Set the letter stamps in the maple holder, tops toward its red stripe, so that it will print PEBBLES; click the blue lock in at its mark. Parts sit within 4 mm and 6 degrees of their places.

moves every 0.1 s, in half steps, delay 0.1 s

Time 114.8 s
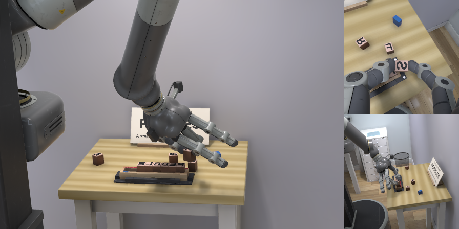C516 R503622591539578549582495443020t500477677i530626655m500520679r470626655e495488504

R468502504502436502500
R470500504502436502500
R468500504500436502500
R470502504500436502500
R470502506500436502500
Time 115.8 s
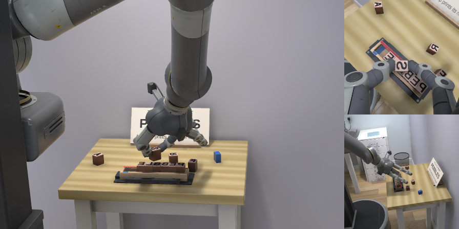C516 R482622594466578553581496558020t500477677i530626655m500520679r470626655e497498487

R465502512500438502500
R465502514498438502500
R467504514498440500500
R469506512500448500500
R475506509500460500500
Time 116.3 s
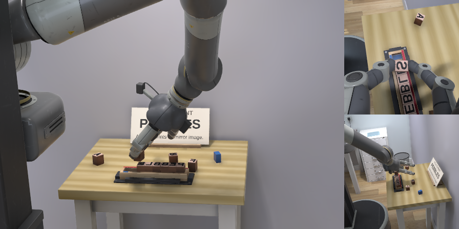C516 R473623597443578525535496594020t500477677i530626655m500520679r470626655e503505502

R484506505500474500500
R490506503500486500500
hold
hold
hold
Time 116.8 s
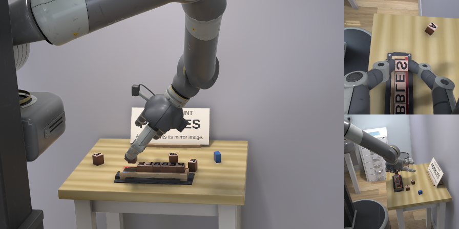C516 R469624597439578515518496598020t500477677i530626655m500520679r470626655e505508511

R500504500
R500512500
R500516500
R502514500
R502514500
R502514500
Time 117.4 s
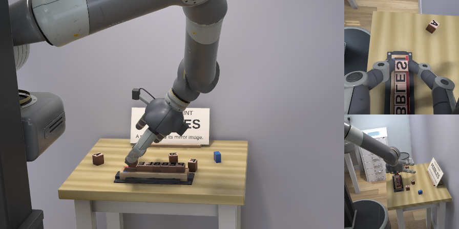C516 R469627597439578515519496598020t500477677i530626655m500520679r470626655e505510512

R502514500
R500512500
R500510500
R500510500
R500510500
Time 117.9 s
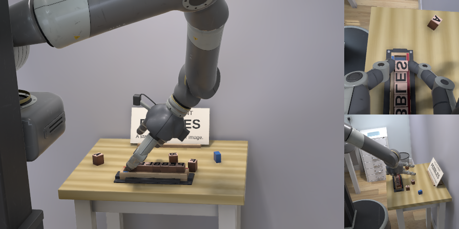C516 R470631597439578515519496598020t500477677i530626655m500520679r470626655e506512513

R500510498
R500506498
hold
hold
Rt500487499m500510500
Rt500483498m500510499
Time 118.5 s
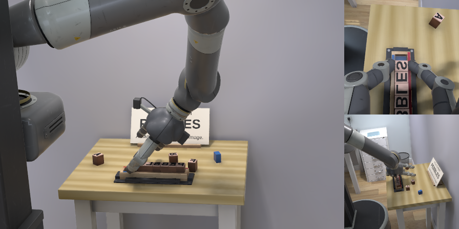C516 R470633597439578515519496598020t500477677i530626655m500520679r470626655e507514513

Rt500484498
Rt500494500
Rt500504501m500499500
Rt500508501
Rm500497500
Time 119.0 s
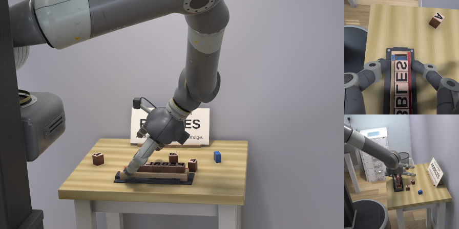C516 R470633597439578515519496598043t500463675i530626655m500529678r470626655e507513513

Rt500505500
hold
hold
hold
R500492500
R500484500
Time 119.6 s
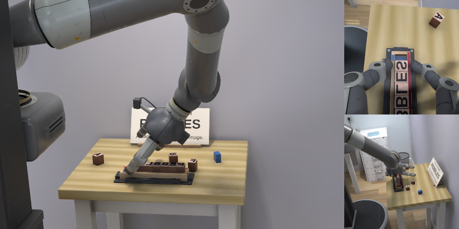C516 R470633597439578515519496598032t500471676i530626655m500526678r470626655e507513513

R500474500
R500470502500502500500e495482488
R508472504500512500500e495486478
R516480505500524502500
R524488507500536502500
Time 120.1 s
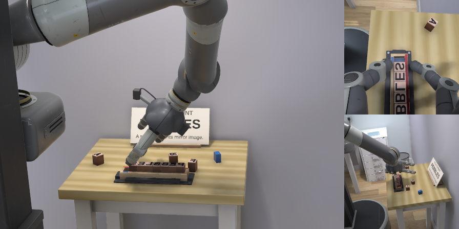C516 R471626598440578517522496597032t500471676i530626655m500526678r470626655e505509510

R531496510500548502500
R537500512500556500500
R537500512500558500500
R537500514502560500500
R537500514502562500500
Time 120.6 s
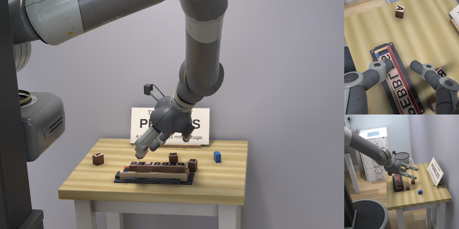C516 R480625601453578542563497578032t500471676i530626655m500526678r470626655e503505499

R537500514502562500500
R537500516502560500500
R537500516502560500500
R535502516500560498500
R535500518500560498500
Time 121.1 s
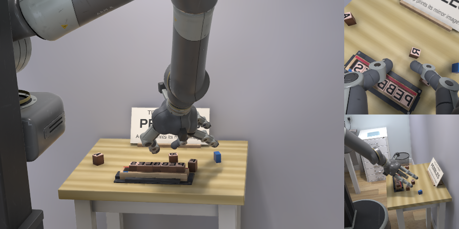C516 R492625606487577563597497525032t500471676i530626655m500526678r470626655e499497499

R535500520500562498500
R535500520500562498500
R533500520500560498500
R535500522500560498500
R535500524500560498500
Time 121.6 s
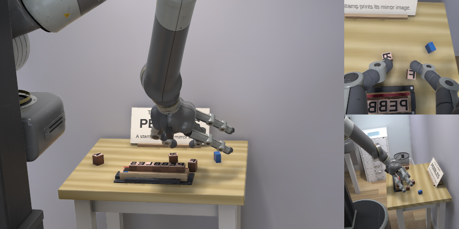C516 R502625611520577561596497473032t500471676i530626655m500526678r470626655e497492511

R534500526500560498500
R534502526500562498500
R536502526500562498500
R536502526498560498500
R534504528498560498500e479516589
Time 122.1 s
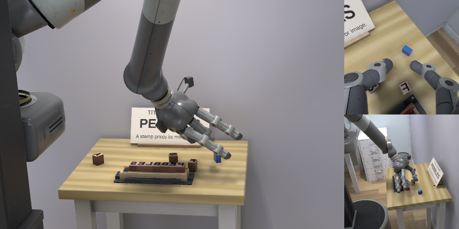C516 R513625617551576541565497424032t500471676i530626655m500526678r470626655e494492534

R532506528498558498500e481526581
R529510524498550498500
R523514519500538498500
R515510515500526498500
R508508506500514500500
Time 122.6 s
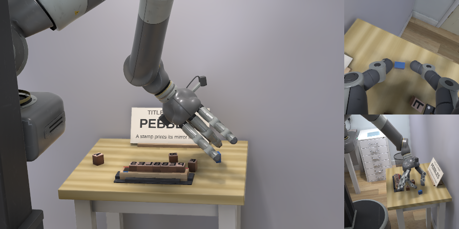C516 R522627622564576512522496403032t500471676i530626655m500526678r470626655e489498553

R504504504
hold
hold
hold
R498506500
R500514498
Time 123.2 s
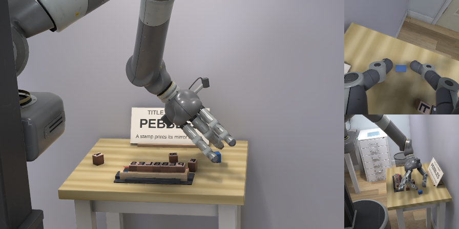C516 R523628623565576508516496401032t500471676i530626655m500526678r470626655e488499556

R500522498
R500526500
R500526502e508524506
R500524502e508522504
R500518500e506516504
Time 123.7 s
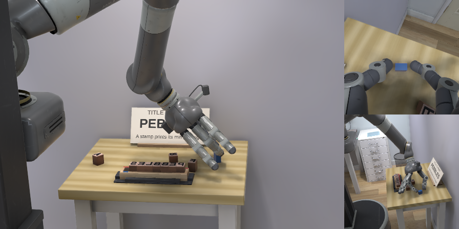C516 R523634623565576508516496401032t500471676i530626655m500526678r470626655e489504558

R500510500
hold
R500500500
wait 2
Rt500506500m500492500
hold
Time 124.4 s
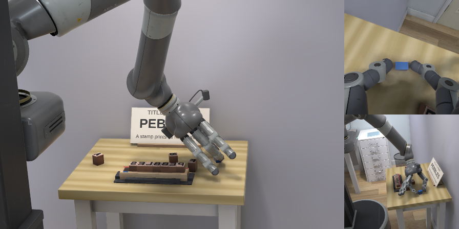C516 R523637623565576508516496401032t500471676i530626655m500526678r470626655e490506558

hold
Rt500503500
Rt500504500m500496500
Rt500505500m500494499
Rt500507499m500492498
Rt500507498m500490497
Rt500507497m500489496
Rm500487495
